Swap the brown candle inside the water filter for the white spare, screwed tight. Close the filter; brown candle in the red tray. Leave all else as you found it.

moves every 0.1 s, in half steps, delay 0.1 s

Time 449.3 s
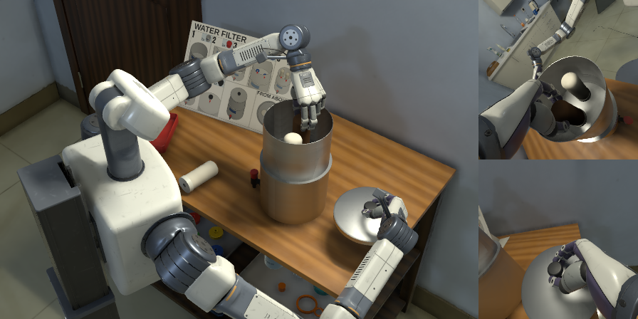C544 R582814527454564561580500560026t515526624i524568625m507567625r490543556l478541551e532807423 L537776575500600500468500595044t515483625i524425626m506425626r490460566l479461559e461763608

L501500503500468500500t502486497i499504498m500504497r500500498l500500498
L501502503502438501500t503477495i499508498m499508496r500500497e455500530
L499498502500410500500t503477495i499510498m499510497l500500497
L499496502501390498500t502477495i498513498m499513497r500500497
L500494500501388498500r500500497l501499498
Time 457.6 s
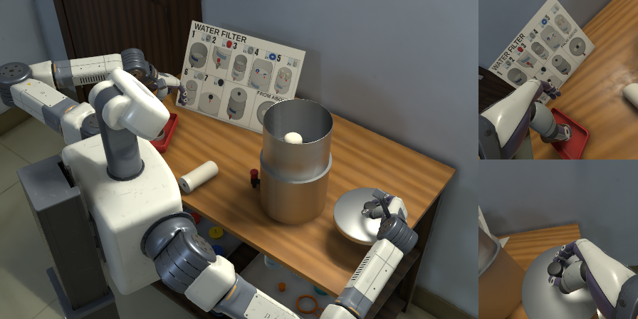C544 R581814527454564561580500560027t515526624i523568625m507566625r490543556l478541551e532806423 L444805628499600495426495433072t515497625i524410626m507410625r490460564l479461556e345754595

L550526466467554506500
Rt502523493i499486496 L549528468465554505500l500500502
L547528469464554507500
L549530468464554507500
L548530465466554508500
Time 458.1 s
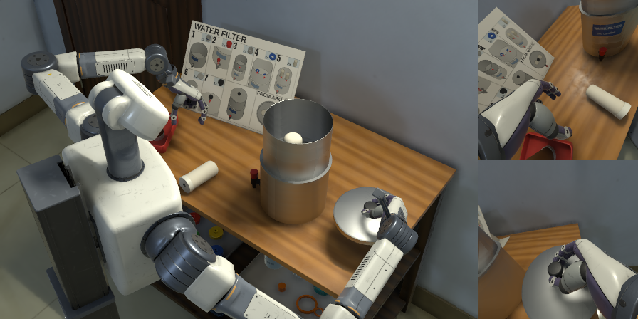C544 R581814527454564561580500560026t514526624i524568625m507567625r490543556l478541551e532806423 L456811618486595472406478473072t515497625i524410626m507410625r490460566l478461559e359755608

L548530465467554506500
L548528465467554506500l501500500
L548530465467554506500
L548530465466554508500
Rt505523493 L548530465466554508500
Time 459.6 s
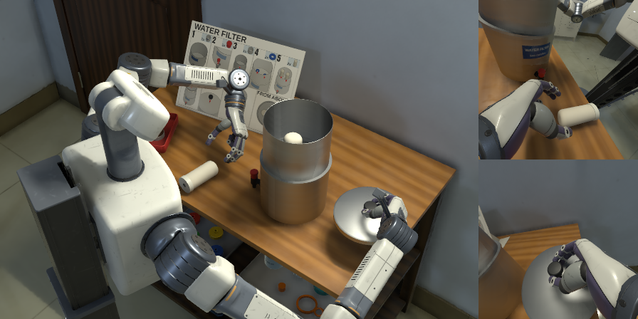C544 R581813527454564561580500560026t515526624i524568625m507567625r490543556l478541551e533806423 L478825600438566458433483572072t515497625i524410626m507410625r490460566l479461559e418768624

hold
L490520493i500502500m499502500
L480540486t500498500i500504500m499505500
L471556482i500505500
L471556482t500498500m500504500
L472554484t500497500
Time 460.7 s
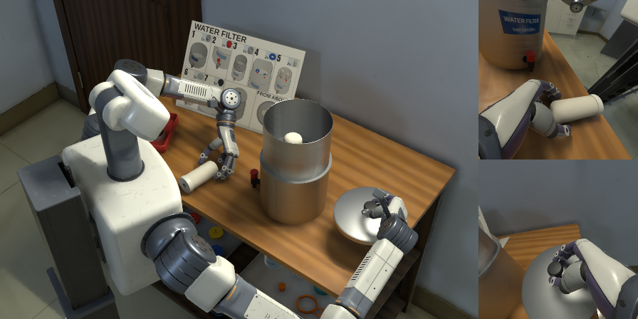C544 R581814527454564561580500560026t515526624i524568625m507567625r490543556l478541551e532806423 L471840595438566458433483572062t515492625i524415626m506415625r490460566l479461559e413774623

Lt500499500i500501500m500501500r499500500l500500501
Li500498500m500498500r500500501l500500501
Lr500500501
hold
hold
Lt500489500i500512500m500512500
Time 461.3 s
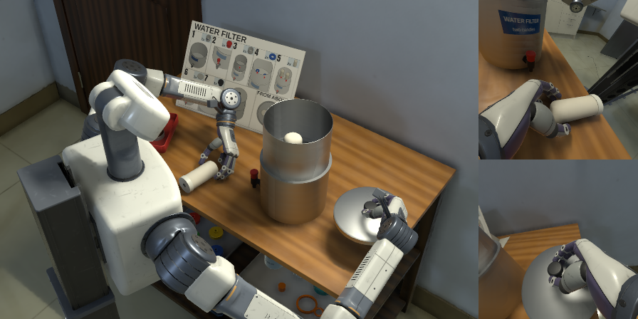C544 R581814527454564561580500560026t515526624i524568625m507567625r490543556l478541551e532806423 L471840595438566458433483572060t515490625i524416626m506416625r490460566l479461560e413774623

hold
Lt500489500i500512500m500512500
Lt500500499i500502500m500502500
Lt501485497i499507499m500505498r500500498l500500499
Lt502470492i498513497m500512496r500500497l500500497
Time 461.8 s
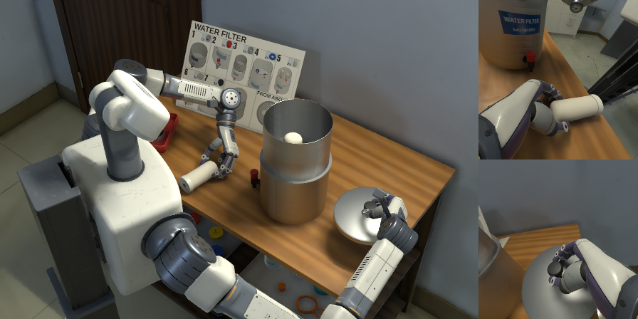C544 R581814527454564561580500560026t515526624i524568625m507567625r490543556l478541551e533806423 L471840595438566458433483572045t515485625i524425626m506425626r490460566l479461560e413774623

Lt503460487i498518495m500517493l501500497
L500500500t503463488i498519495r500500497
Lt504461487i498522494m499520493r500500497l501499497
hold
L502494501505502496500r500500497
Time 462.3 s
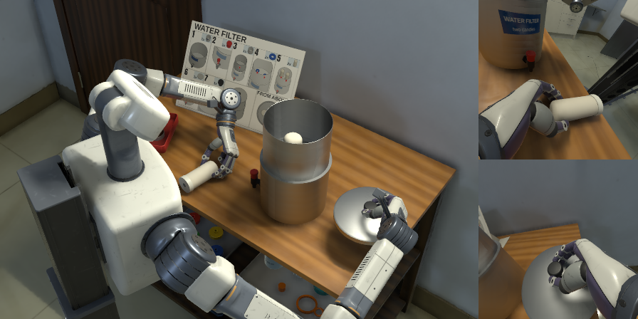C544 R581814527454564561580500560026t515526624i524568625m507567625r490543556l478541551e533806423 L471840595438566458433483572042t515482624i524426626m506425625r490460562l479460555e413774623

Rt505523493i497486496m499492497 L506484502511504488500r500500497l500500498
L511468502520506477500
L513454502527508468500r500499497l500500498e461456507
L516442501535510459500
L514436500539512449500
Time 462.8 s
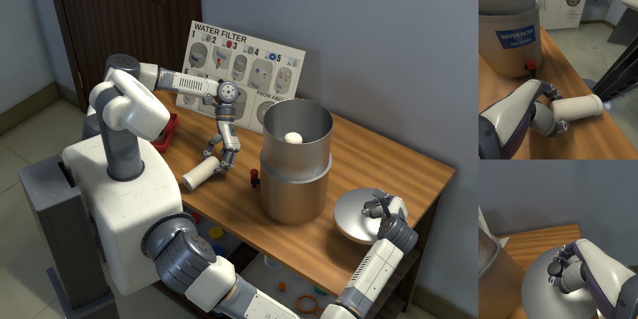C544 R581814527454564561580500560026t516525625i523568625m506566625r490543556l478541551e532806423 L473834596447579470433483573042t515482624i524426625m506426625r491460558l479460553e409770624

L511436498543514444500r499499499l500499499
L503442495542514442500
L497452493541514441500
L491462492539514439500r500498499l500499499
L484474491540514438500
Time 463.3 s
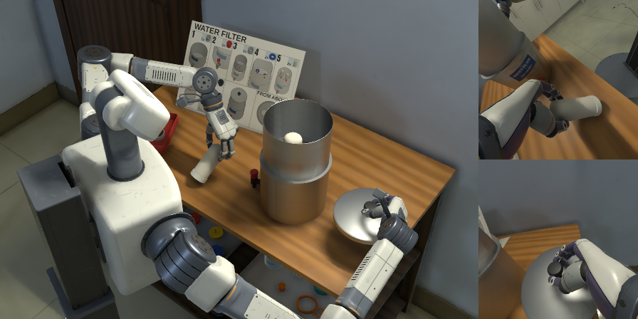C544 R581814527454564561580500560026t516525625i523568625m506566625r490543556l478541551e532806423 L477822597488599506435488575042t515482624i524426625m506426625r490458557l478459551e391761623

Rt502523493 L478482490538514437500
L475492490535514439500
L474500492531514441500
L476506493526512448500
L479508495522508457500
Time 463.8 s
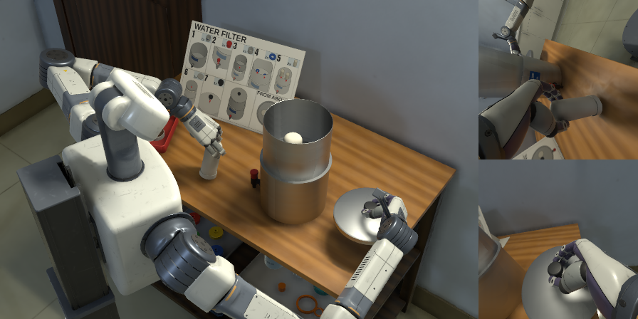C544 R581813527454564561580500560026t515526624i523568625m506566625r490543556l478541551e532806423 L474819596537587532440496580042t515482624i524426625m506426625r490457556l478458551e367756613

L483508496517506468500
L488512499510504478500e476498481
L493512500507504486500
hold
L498502499501502498500
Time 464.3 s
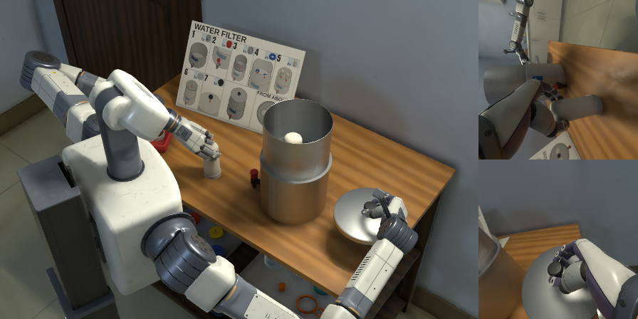C544 R581814527454564561580500560026t515526624i523568625m506566625r490543556l478541551e532806423 L471821596557572539443500582042t515482624i524426625m506426625r490457556l478458551e357753606

hold
hold
hold
L500502500500498500500t502479496i498511498m500510497
Lt501500500i500501500m500501500
Lt500502500i500498500m500498500
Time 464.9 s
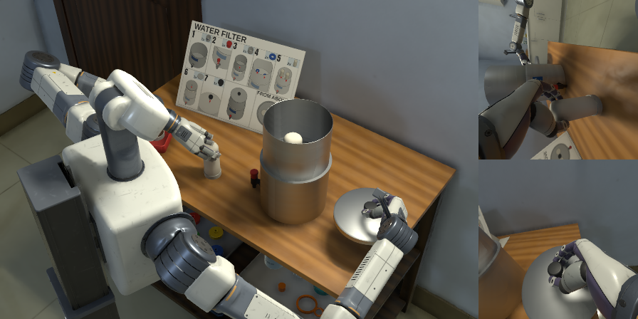C544 R581814527454564561580500560026t515526624i523568625m506566625r490543556l478541551e532806423 L471821596557572539443500582042t515482624i524426625m506426625r490457556l478458551e357753606

L499500502498500503500t500503500i501496500m500496500
L501496503490500515500t500509499i500489500m500489500r500501502l500501501
L504492505480500530500t500511500i500489500m500487500r500503503l501503503
L510488507468500546500t500506500i499493500m501493500r500501505l500501504
L513488509461500558500t500501500i499499500m501499500r500501503l500501503
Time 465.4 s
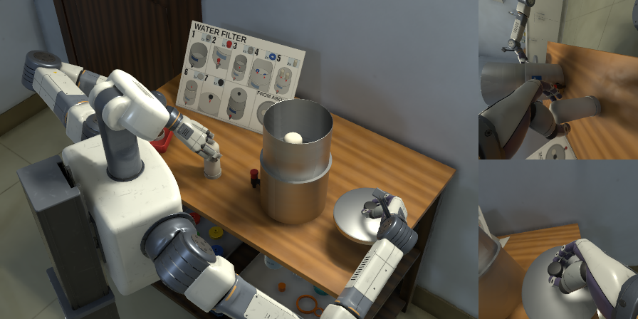C544 R581813527454564561580500560026t515526624i523568625m506566625r490543556l478541551e532806423 L471821596550579535443500582061t515492624i524416626m506416625r490458557l478459552e359754608

L513486509458500561500t500498500r500499505l500500506
L512486508461500558500t500498500i500501500r500501505
Rt502523493 L508490506467500548500r500501505
L508492503475500536500
L504496501485502521500
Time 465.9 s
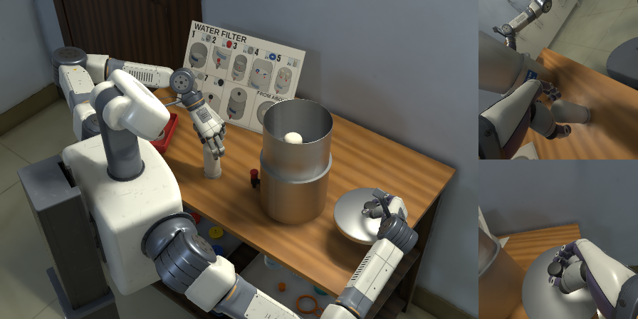C544 R582814527454564561580500560026t515526624i523568625m506566625r490543556l478541551e532806423 L472819596509599506443500582063t515492624i524415626m507414625r490460565l478461559e376758618

hold
hold
hold
hold
hold
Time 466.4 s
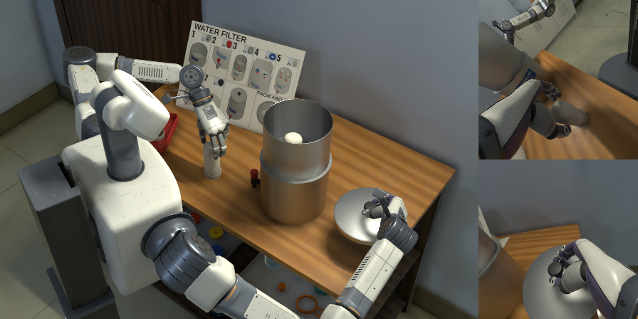C544 R581813527454564561580500560026t514526624i523568625m506566625r490543556l478541551e532806423 L472818596500600500443500582063t515492624i524415626m507414625r490460566l478460559e381759620

hold
L499500502t500494500i500505500m500506500
L501500503t500488500i500511500m500512500
Li500511500m500512500
Lt500489500i500512500m500512500
Lt500502500i500503500m500500499
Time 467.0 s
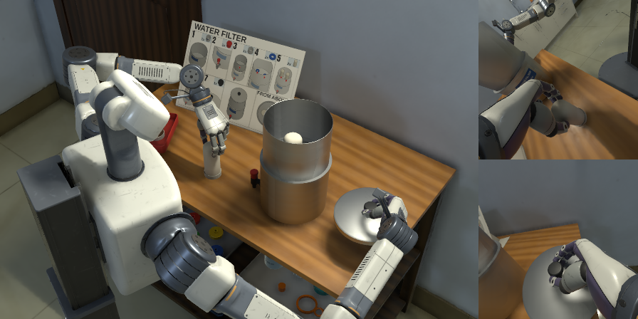C544 R581814527454564561580500560026t514526624i523568625m506566625r490543556l478541551e532806423 L473819597500600500443500582045t515484625i524424626m507424626r490460566l478460559e381759620

Lt501492499i499504499m500504498r500500499
Lt501481496i499508498m499508497r500500497l501500498
L499500502500498500500t502472493i499512497m499512496
Lt502474494r500500497l501499497
L500496500t502474493i498515497m500514496r500500497
L500482500t502474494l500500498
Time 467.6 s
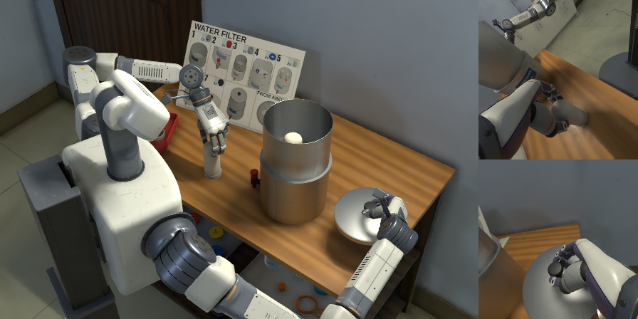C544 R581814527454564561580500560026t514526624i523568625m506566625r490543556l478541551e532806423 L473819597500600500443500582042t515482624i524426625m506426625r490460563l479460557e381759620

L500460500r500500497l500500498
L501434498l500500498
L502414497
L506396495500496500500t502473493i499514497r500499497l500499498
L511384495500490500500
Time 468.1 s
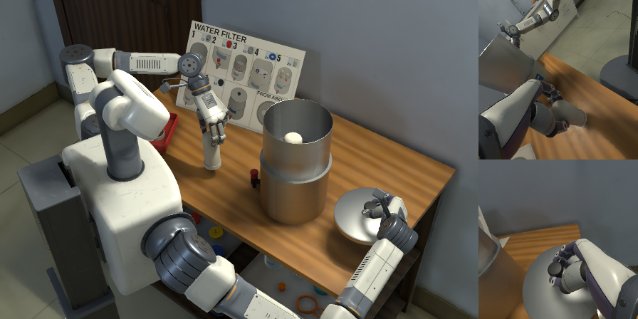C544 R581814527454564561580500560026t514526624i523568625m506566625r490543556l478541551e532806423 L473806597500600500443500582042t515483624i524426626m506426625r490460559l479460554e381758620

L516378491500484500500
Re500500500 L521376487500480500500r499499499l500499498e524476507
L523378487500480500500
L523378487500480500500
L523376487500478500500r500498499
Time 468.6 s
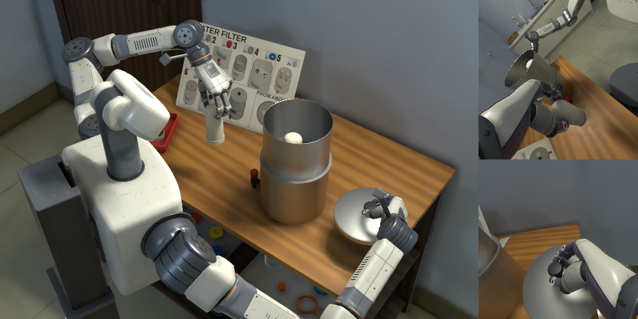C544 R581814527454564561580500560026t514526624i523568625m506566625r490543556l478541551e532806423 L477778594500600500432500573041t515482624i524426626m506426625r490458557l478458551e385754621

L523378487500478500500
L523376487500478500500e556454507
L523378487500480500500
L530378484500478500500
L538388483500476500500
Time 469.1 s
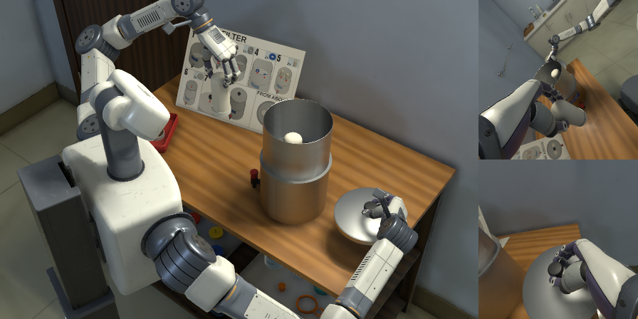C544 R581814527454564561580500560026t514526624i523568625m506566625r490543556l478541551e532806423 L483749591500600500420500560041t515482624i524426626m506426625r490457556l478458551e397745623

L565412476500474500500
L590440472500472500500
L610468466500472500500e592448483
L617484466500472500500e588454478
L619492465501472498500e590456472
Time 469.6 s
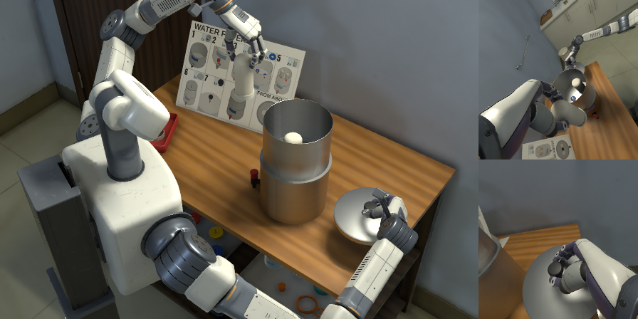C544 R582814527454564561580500560026t514526624i523568625m506566625r490543556l478541551e532806423 L501733585499600500409500542041t515482624i524426626m506426625r490457556l478458551e416733621

L619494465501472498500
L619496465501474498500
L617502466501474498500
Rt504523493 L600526471501478498500
L577554480501482498500
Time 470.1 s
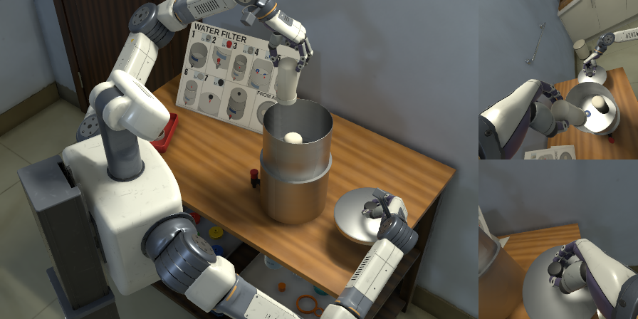C544 R582814527454564561580500560026t514526624i523568625m506566625r490543556l478541551e532806423 L529732577499600500402499521041t515482624i524426626m506426625r490457556l478458551e438724613

L544582489e518524502
L518596498
L502602501500498500500
L499602502
L498598499
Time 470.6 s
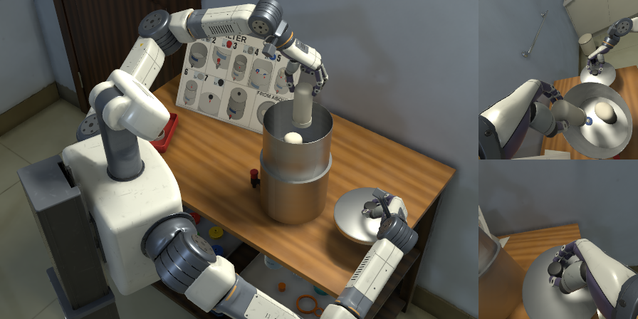C544 R581813527454564561580500560026t514526624i523568625m506566625r490543556l478541551e532806423 L537752575499600500401499514041t515482624i524426626m506426625r490457556l478458551e443729613

L498592499e486538517
L497576501e488530514
L499556502e492520509
L500530500
L498512499500502500500
